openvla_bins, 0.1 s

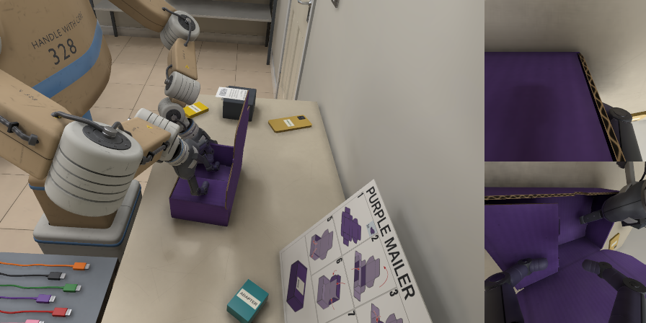R -84 30 864, 39 32 87, 14 -95 28, 49, tips 0 -33 130, 0 32 132. L -70 10 1044, 52 62 59, 6 -71 70, 5, tips 0 15 130, 0 -8 127. Base. Camera 702, 6 -75 -66

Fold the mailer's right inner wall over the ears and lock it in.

126 132 110 137 129 127 98 128 128 128 128 128 128 128 128 128 128 128 128 0 128 128 128 128 128 128 128 128 128
